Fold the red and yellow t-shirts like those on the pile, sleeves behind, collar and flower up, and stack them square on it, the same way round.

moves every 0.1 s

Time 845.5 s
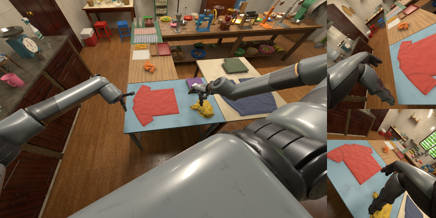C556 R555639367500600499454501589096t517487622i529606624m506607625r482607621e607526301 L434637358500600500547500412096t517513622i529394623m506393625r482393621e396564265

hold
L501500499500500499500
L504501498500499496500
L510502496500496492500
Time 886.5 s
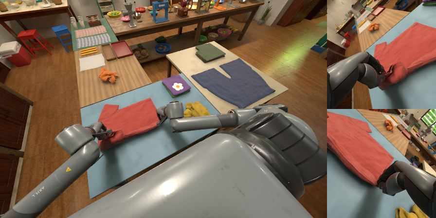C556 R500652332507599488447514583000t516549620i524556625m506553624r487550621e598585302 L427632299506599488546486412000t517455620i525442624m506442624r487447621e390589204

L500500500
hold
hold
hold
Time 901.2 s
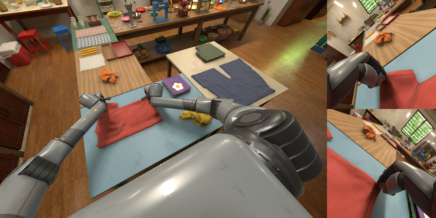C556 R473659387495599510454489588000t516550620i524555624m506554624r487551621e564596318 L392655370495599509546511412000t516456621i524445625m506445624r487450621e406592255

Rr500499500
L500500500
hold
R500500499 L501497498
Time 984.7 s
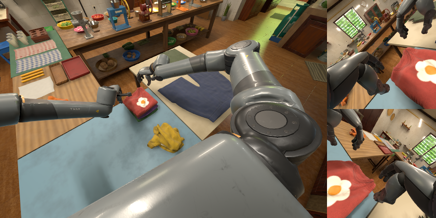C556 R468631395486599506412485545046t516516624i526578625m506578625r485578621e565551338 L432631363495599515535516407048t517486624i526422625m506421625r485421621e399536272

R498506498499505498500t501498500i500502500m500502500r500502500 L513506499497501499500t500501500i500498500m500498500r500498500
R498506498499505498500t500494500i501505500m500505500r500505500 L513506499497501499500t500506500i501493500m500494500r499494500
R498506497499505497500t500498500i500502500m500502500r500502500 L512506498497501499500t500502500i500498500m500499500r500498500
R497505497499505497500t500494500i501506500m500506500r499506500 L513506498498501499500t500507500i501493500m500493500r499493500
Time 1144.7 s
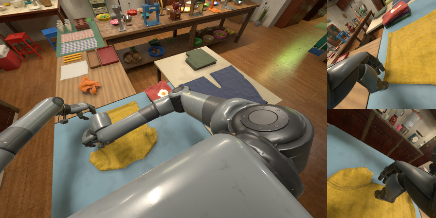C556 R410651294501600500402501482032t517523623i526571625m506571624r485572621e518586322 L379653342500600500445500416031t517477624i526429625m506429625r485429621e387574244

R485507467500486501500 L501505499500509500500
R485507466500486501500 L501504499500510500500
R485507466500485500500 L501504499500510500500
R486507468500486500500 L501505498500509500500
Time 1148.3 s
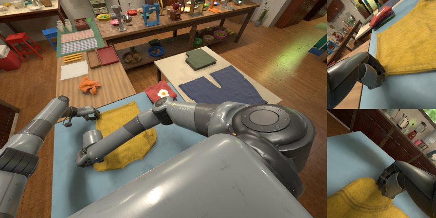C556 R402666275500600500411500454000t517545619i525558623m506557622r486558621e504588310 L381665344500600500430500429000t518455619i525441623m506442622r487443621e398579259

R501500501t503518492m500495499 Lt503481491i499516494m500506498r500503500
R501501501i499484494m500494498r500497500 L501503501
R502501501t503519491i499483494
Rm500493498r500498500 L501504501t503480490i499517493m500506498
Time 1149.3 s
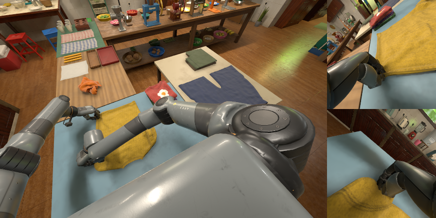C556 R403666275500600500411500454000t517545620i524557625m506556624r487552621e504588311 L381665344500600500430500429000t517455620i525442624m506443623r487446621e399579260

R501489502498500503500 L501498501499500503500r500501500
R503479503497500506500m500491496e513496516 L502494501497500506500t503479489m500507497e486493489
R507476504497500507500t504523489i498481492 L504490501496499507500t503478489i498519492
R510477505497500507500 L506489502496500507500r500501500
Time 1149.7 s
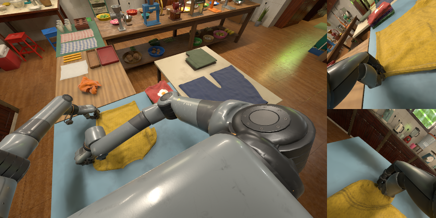C556 R404658276493600497411492454000t517545620i524557625m506556624r487551621e510586316 L382662344493600496431492429000t517455620i525442624m506443623r487446621e395576255

R513478506496500506500t504523488r500499500 L507489503497500507500
R516480508496500506500t504524488i498480491m500490496 L508491503497500506500m500508497
R518483509496500507500 L508492504497500506500
R518486509496500506500r500499500 L508493505497500506500
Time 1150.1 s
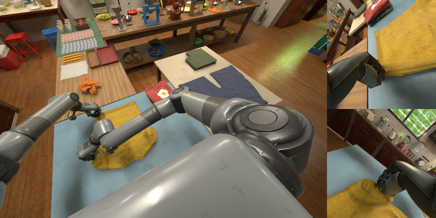C556 R411649279483598491413481455000t517546621i524557625m506556625r487550621e522587323 L385658346483598491432482429000t517455620i525442624m506444624r487447621e392573255

R511491506498499503500t504524487i498479491 L506496503498500504500t504477488r500501500
R504497502m500489495r500499500
R500500499500500500500
R499501499r500499500 L499500499
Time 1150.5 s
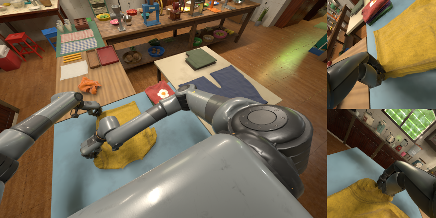C556 R413647281480597489414477455000t517546621i524556625m506556625r487550621e526586325 L386657346479597489432478430000t517455620i525442624m506444624r487448621e392572256

hold
Rt505525487
hold
hold
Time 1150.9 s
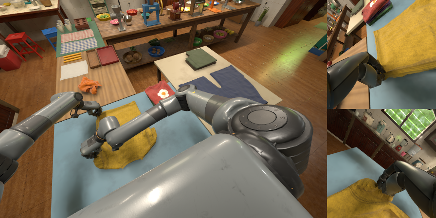C556 R413647281480597489414477455000t517546621i524556625m506556625r487549621e526586325 L386657346480597489432478430000t517455620i525442624m506444624r487448621e392572255

hold
R509495504499500503500i498479490 L504497502498500503500
R518491509497500506500 L508495504497500506500
R523492513496500507500 L511495506497500507500
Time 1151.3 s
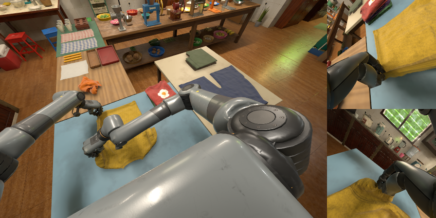C556 R417645283476596487415473456000t517546621i524556625m506556625r487549621e532586327 L388656347476596487433474430000t517455620i525442624m506444624r487448621e393571257

R524494513496500507500 L512497506496500507500
R524498512497500506500 L511498506496500507500
R524501512496500506500 L510500505497500507500
R523504511496500507500 L510501505497500507500
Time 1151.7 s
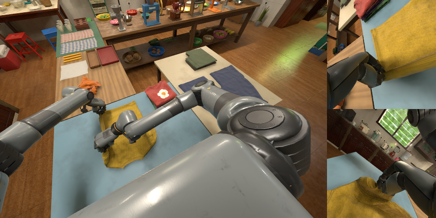C556 R427644288466592482418461458000t517546621i524556625m506556625r487549621e545584330 L392655349466592482437463432000t517455620i525442624m506444624r487448621e395570261

R522508511496500507500 L511502505497500507500e509496512
R521511511496499506500 L510503505497500507500
R519512510497499506500 L509504505497500506500
R517514509497500506500 L507506504496500506500
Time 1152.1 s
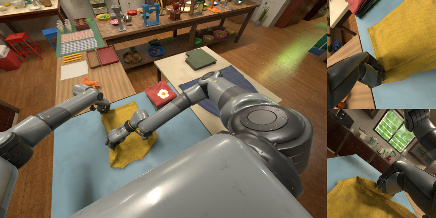C556 R436648293457587477423451459000t517546621i524556625m506556625r487549621e550576334 L396657351457587477441453434000t517455620i525442624m506444624r487448621e399570266

R515516508496500506500 L506506503496500507500
R513518507496500507500 L507506503497500507500
R510520505497500507500 L505507502497501507500
R507521503497500506500 L504508502497500507500
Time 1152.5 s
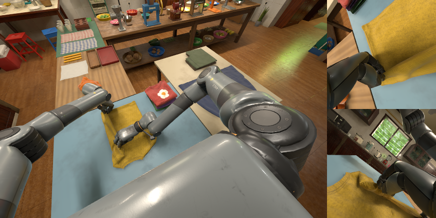C556 R442656296448581473428441463000t517546621i524556625m506556625r487549621e548573335 L398659353448581472446444437000t517455620i525442624m506444624r487448621e406571271

R504520502497500506500 L502507501497500506500
R502512501498500504500 L501504501498500504500
R501504499499500501500
hold
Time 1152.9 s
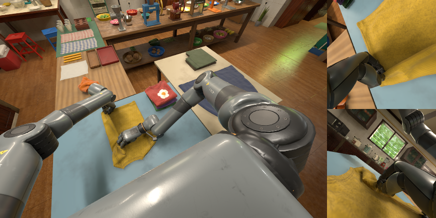C556 R443661296443577470432436465000t517546621i524556625m506556625r487549621e546577334 L399661353443576470450439439000t517455620i525442624m506444624r487448621e411572274

hold
hold
hold
R502500501 L504500501
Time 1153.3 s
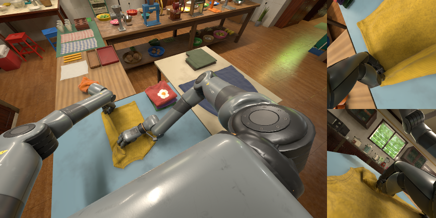C556 R443661296443577470432436465000t517546621i524556625m506556625r487549621e546577334 L399661353443576470450439439000t517455620i525442624m506444624r487448621e410572274

R504500502 L507501503
R506501502 L508501504
R505501502 L508501503
R503500501 L504500502
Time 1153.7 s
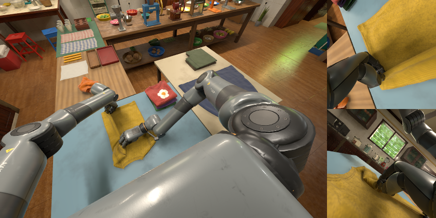C556 R445661297443577470432436465000t517546621i524556625m506556625r487549621e547576334 L402662354443576470450439439000t517455620i525442624m506444624r487448621e413573275

hold
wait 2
R500500500
hold
Rt503517492i499485493m500492496r500502500 L501500500t502485493i499515494m500506497r500498500
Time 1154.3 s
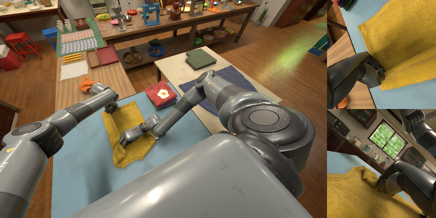C556 R445661297443577470432436465000t517546621i524556625m506556625r487549621e548576334 L402662355443576470450439439000t517455620i525442624m506444624r487448621e413573275

R501500500t501503499i500494497m500497498r499506500 Lt501500500i500505498m500500499r499494500
Rt500487502i500505499m500505499r499513501 L501500500t500512503i500497500m500495501r499490500
R501500500t500490503i500501500m500501500r499507500 L501500501t500513503i500498500m500496501r499493500
R501500501t500483502i501508501m500507500r499508500 L501500501t500518503i501492500m500492501r499492500
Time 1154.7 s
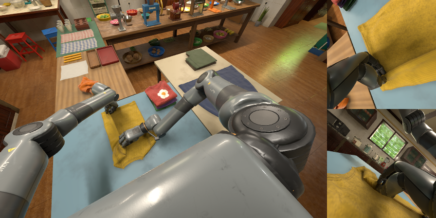C556 R446661297443577470432436465005t517537623i524558625m506558625r486559621e548576334 L402662355443576470450439439009t517465623i525440624m506440624r486439621e414573275

R502499501t500493501i500503501m500503501r500502499 L502499501t500507501i500497500m500497500r500498500
R506496503t500493500i501507500m500507500r499507500 L506496502t500505500i500496500m500496500r500496500
R510492505t500500499i500502500m500501500r500502500 L511492504
R513490507t500497500i500504500m500504500r500504500 L513490505i500498500m500498500r500497500
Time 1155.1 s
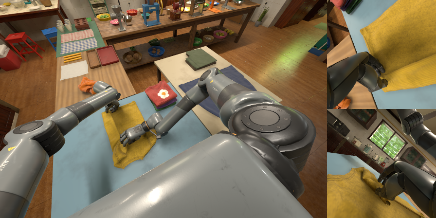C556 R448660299443577470432436465018t517530624i525564625m506564625r486564621e550574335 L405660356443576470450439439020t517472624i525435624m506435624r486435621e415573276

R513489506t500499500m500501500 L513490505t500502500i500497500m500497500r500497500
R512483506t500496500i500504500m500504500r500504500 L511484503t500503500i500497500m500497500r500497500
R512477506t500498500i500502500m500502500r500502500 L510478500i500497500m500497500r500497500
R512474506t500495500i500504500m500505500r500504500e514476506 L509475499t500503500i500497500m500497500r500497500e487485499
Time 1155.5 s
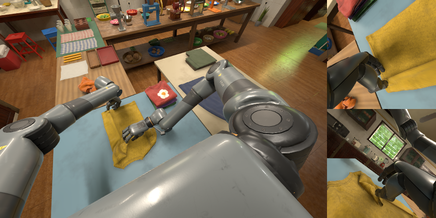C556 R454651302443577470432436465024t517527623i525567625m506567625r486567621e557567337 L411652357443576470450439439026t517474623i525432624m506432624r485431621e412569276

R512476505e512477504 L510477499e490485500
R507484504 L506485500
hold
hold
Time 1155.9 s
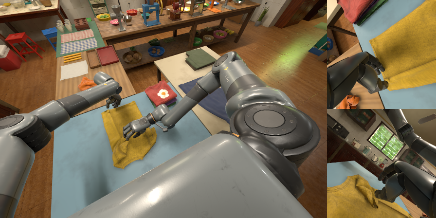C556 R457645303443577470432436465030t517524624i526570625m506570625r485570621e560560338 L413646357443576470450439439029t517476623i526430624m506430624r485430621e409565276

L500501500
hold
hold
hold
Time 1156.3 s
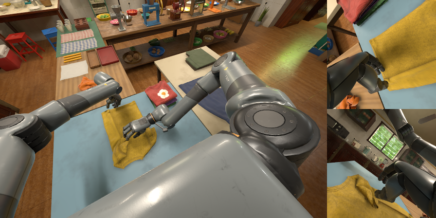C556 R457645303443577470432436465030t517524624i526570625m506570625r485570621e560561338 L413647357443576470450439439029t517476623i526430624m506430624r485430621e410565276

L501500500
hold
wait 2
B502500505
B509500519
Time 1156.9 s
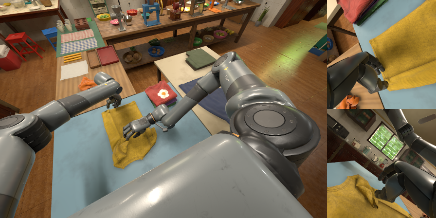C556 R457645303443577470432436465030t517524624i526570625m506570625r485570621e560561338 L413646357443576470450439439029t517476623i526430624m506430624r485430621e410565277

R499500500 L499500500 B516501537
L496502501 B520501549
B520501547
B515501533
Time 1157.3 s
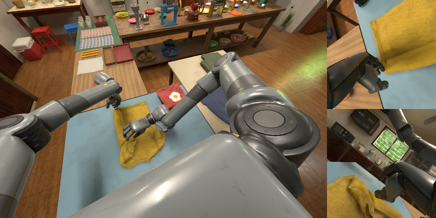C556 R457645303444577470432436465030t517524624i526570625m506570625r485570621e561561337 L413647357443576470450439439029t517476623i526430624m506430624r485430621e410565276

B506500514
L506497498
hold
hold
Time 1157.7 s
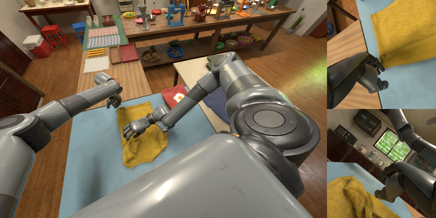C556 R456645303443577470432436464030t517524624i526570625m506570625r485570621e559561338 L413646357443576470450439439029t517476623i526430624m506430624r485430621e409565277

hold
R498501501 L497501501
hold
hold
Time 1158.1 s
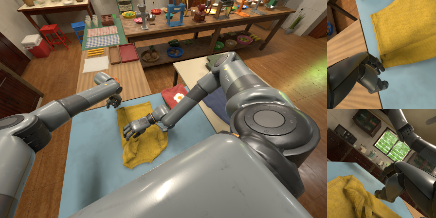C556 R457645303444577470432436465030t517524624i526570625m506570625r485570621e560561338 L413647357443576470450439439029t517476623i526430624m506430624r485430621e410565276

hold
hold
R504499507501504495500 L499499493502498496500
R508497514502509490500 L499496486505496493500
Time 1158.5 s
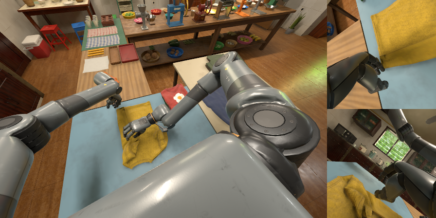C556 R458645304445579472429438466030t517524624i526570625m506570625r485570621e562560337 L413646356445578470449440438029t517476623i526430624m506430624r485430621e407565274

R511496516503511488500 L499494483506495492500
R511496515503510488500 L501495482505495492500
R510496515502509489500 L501495484505496493500
R509497514502509490500 L500496486504496493500
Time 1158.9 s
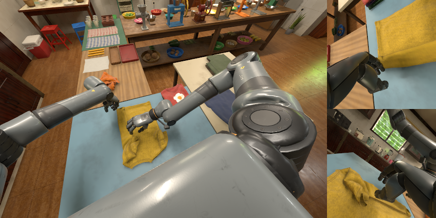C556 R462644312456588483415453476030t517524624i526570625m506570625r485570621e574559334 L414644349456586474448452429029t517476623i526430624m506430624r485430621e396564265

R509497514502509489500 L500496486504495492500
R513497517502510488500 L500496484505495492500
R512496519503510488500 L500495483505496492500
R510497519503510488500 L499496484505496492500
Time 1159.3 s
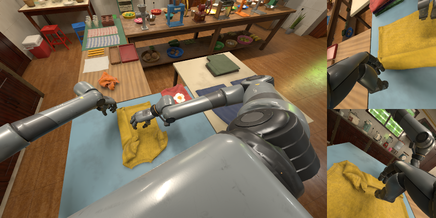C556 R467643319471595490405470488030t517523624i526570625m506570625r485570621e587572322 L414642342468592479448464422029t517476623i526430624m506430624r485430621e388564254

R509497519503511489500 L499497484505495492500
R509497517503511489500 L500496484505495492500
R510497516503510488500 L511498483505495493500
R510497517503510488500 L525500481505494494500e493502480
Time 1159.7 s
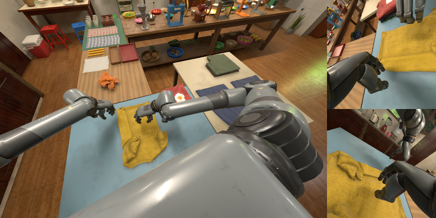C556 R473642327488599498401488503030t517523624i526570625m506570625r485570621e589574320 L416641335481597485451477416029t517476623i526430624m506430624r485430621e383565243

R507499522502506492500 L533502480505493495500
R503503527501501496500 L534502481504493495500
R501506530500499498500i500501500r500501500 L534502481504494495500
R500506532500498499500 L534502481505494495500m500501500r500501500
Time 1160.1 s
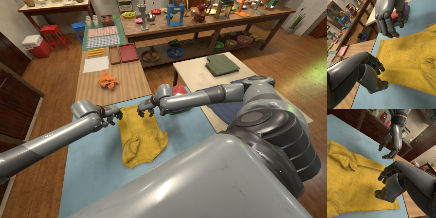C556 R475643338496600500400496507030t517523624i526570625m506570625r485570621e586572323 L431642327489599490458486410029t517476623i526430624m506430624r485430621e381569235

R501505531500498499500 L534503480505493495500i500501500
R501504530500498499500 L535502480505493495500
R501505531500498498500t500499500 L535502480505494495500
R501505531 L534502481504494496500
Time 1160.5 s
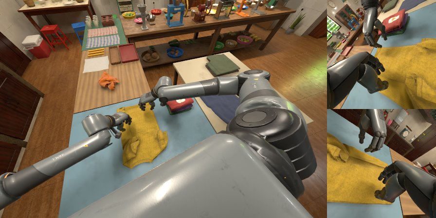C556 R475645353498600500400498504031t517523624i526571625m506570625r485571621e581569328 L447643318497600497467497406029t517476623i526431624m506431624r485431621e384579228

R501505531500499499500 L537504487503495497500
R501506531500498499500 L542507496501496499500e519527511
R500507526501498499500 L546509501500497500500e524528520
R497508517 L546510502500497500500e527527521
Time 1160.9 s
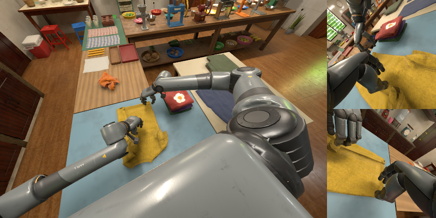C556 R476648365500600500400500501031t517523623i526571625m506570625r485571621e575569331 L465646316500600500473500404029t517476623i526431624m506431624r485431621e393591231

R496508512500499500500 L546510501
R495508510500499500500 L546509501500498500500
R495508510500499500500 L545509501500497500500
R496508511 L546509501500497500500
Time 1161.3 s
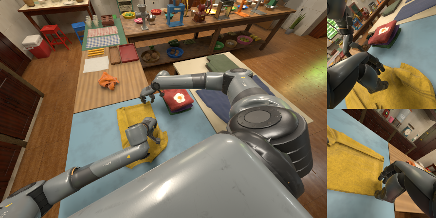C556 R474652370500600500400500500031t517523623i526571625m506570625r485571621e570571332 L486651316500600499477499403029t517476623i526431624m506431624r485431621e407602240

R495508512501499500500 L546509501501497500500
R495508511 L545509501501498500500e535512516
R497506507500499500500 L531506500
R499502503 L512501500500499499500
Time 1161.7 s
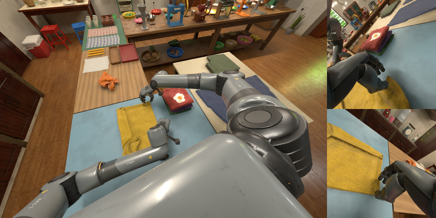C556 R472655375500600500400500498031t517523623i526571625m506570625r485571621e565574332 L504654317499600500480500402029t517476623i526431624m506431624r485431621e421607246

L501500500
hold
hold
hold
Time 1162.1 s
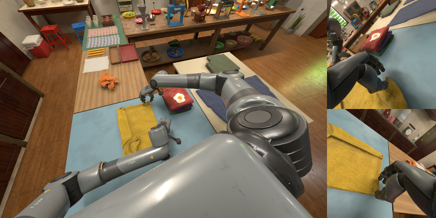C556 R472655375500600500400500498031t517523623i526571625m506570625r485571621e565574333 L504654317500600500481500402029t517476623i526431624m506431624r485431621e422608246

hold
hold
hold
R500507500 L499507500
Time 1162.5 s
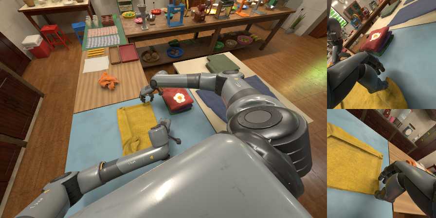C556 R472655375500600500400500498031t517523623i526571625m506570625r485571621e565574332 L504655317500600500481500402029t517476623i526431624m506431624r485431621e422608246

R501514500 L498515501i500499500m500499500r500499500
R500517499 L498518502
R500517500 L498517502
R499516500 L498517502
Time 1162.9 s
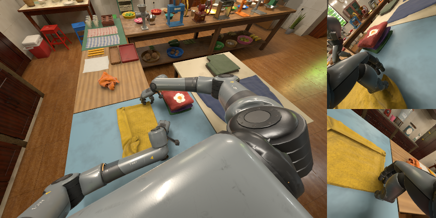C556 R472663375500600500400500498031t517523623i526571625m506570625r485571621e562577331 L503662318500600500481500402030t517476623i526430624m506430624r485430621e422608244

R500515500 L498516502
R500509499 L499509501
R500503500i500498500r500498500 L499503500t500499500i500502500m500502500r500502500
R500502500t501505499i500496499m500498499r501493500 L499501499t500494499r500505500
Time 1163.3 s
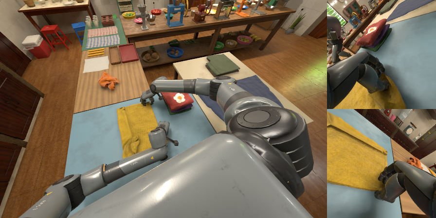C556 R471666375499600500400499498031t517523623i526570625m506570624r485570621e560579331 L503666318500600500481500402028t517476623i526431624m506431624r485431621e423609244

R499502500t501512498i499493498m500497499 Lt500498500i500501500r500503500
R499502500t502522494i499488496m500494498 L499501499t500495499i500503499m500502499r500505500
R499501500t503529490i499484495m500491498 Lt501483496i499510498m500505499
Rt503524490i499486496m500492498r500498500 L500500499t503472490i499516495m500508497
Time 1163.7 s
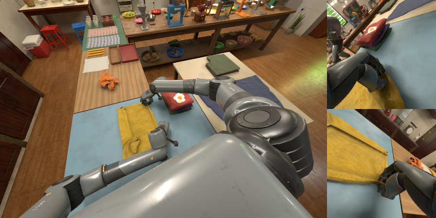C556 R471666375500600500400500498001t518543618i525559622m506563622r486564621e560580331 L503666318500600500481500402012t517465621i525438623m506435624r486436621e423609243

R499500500i499490497m500493498r500497500 L500500499t503472489i499515495m500509497r500502500
R498500500t502514494i499488497m500494499r500496500 L500500498t502481492i499512496m500508498r500504500
R498500500t502514494i499487496m500494499r500496500 Lt502486494
R498500500t502516493i499486495m500494499r500496500 L500500499t503488494i499513495m500505499r500504500
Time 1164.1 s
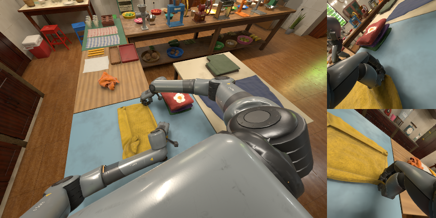C556 R470666375500600500400500498000t518544619i525559623m506560623r486559621e559580331 L503666317500600500481500402000t518449616i524444622m506442622r486440621e422609243

Rt503517492i499485494m500493498r500496500 L500500499t503488494i499513495m500506498r500504499
R498500500 L500500499i499512496r500504500
Rt503518492i499484494m500493498r500498500 L499500499t503489495m500506498
R498501500 L499500498t503488494i499514495m500507498r500503500
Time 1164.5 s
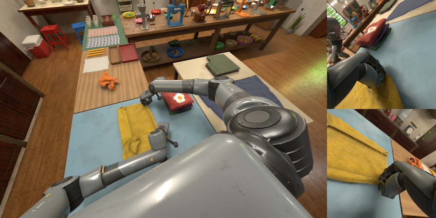C556 R470666375500600500400500498000t518544619i525559624m506558623r487556621e559580331 L502666316500600500481500402000t517449617i524444623m506443622r487444621e422609243

Rt503519491i499483494m500493497r500499500
R498501500t503520490i499482493m500492497r500498500 L500500499t503487494i499514494m500507498
L500500499i499514494m500507498r500502500
R499501500t503521490 Lt503486493i499515494m500507497
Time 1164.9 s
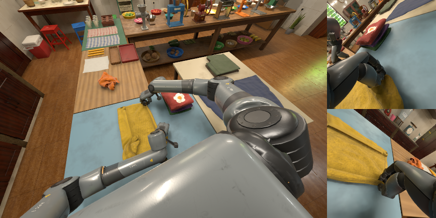C556 R469666375500600500400500498000t517544620i525558624m506558624r487554621e558580331 L502666316500600500481500402000t517450618i524444623m506444623r487446621e422609242

Ri499482493m500492497r500499500 Lt503485493m500508497r500502500
hold
Rr500499500 Lt504484492i499516493
Rt504522489i498481492m500491496r500499500 Lm500509497r500501500
Lm500509496
Rr500499500 Lt504483491i499517493r500501500
Lm500509496r500501500
R499498500501500498500 L500492499501504499500e492495503
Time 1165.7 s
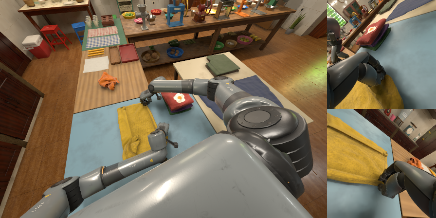C556 R469666375500600500400500498000t517544620i524558624m506557624r487552621e558580331 L502665316500600500480500402000t517450618i524445624m506444624r487448621e422609242

R498492499502500495500 L501479497502511496500r500501500e481489504
R496487499502500493500 L499471496503515494500i499517492e473485502
R494487498502500493500 L495469494503516493500m500510496r500501500
R492488497503500493500 L491471492504516493500
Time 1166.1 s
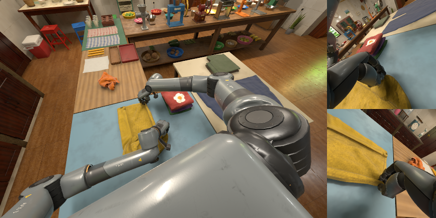C556 R467661374510599503401510498000t517544620i524558624m506557624r487552621e557576333 L502653314510599504459507409000t517450619i524445624m506445624r487449621e412603243

R491488497503500493500e491489506 L487473491504516493500t504482490
R490489496502500493500 L483476490504516493500i499518492m500509495
R488491496502500493500t504523489 L479479489505516494500
R487492495503500493500 L475482487506516494500
